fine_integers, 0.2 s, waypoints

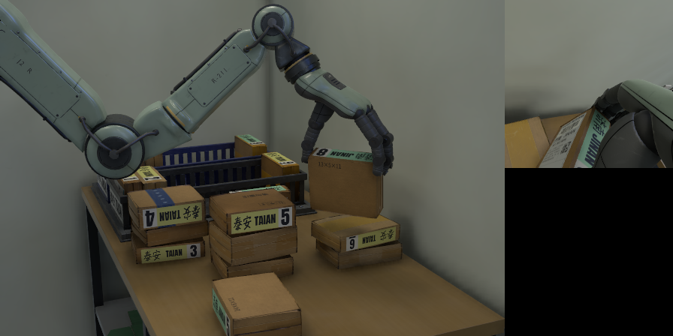R 678 -283 205, 3 1 -100, 58 -81 1, 115, tips 19 -14 146, 27 131 145, 5 129 149, -16 126 145. Base. Camera -22 -1221 521, 46 84 -27, 88 -48 -1
67807,-28282,20451,-29910,-9593,-478,11520,1928,-1391,14595,2732,13070,14527,498,12883,14894,-1624,12565,14547,0,0,0

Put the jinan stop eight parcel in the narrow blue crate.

71965,-16883,22540,-26151,-16635,-1144,10990,1796,-336,14793,2698,12262,14756,528,11841,15040,-1622,12584,14543,-11,0,-3
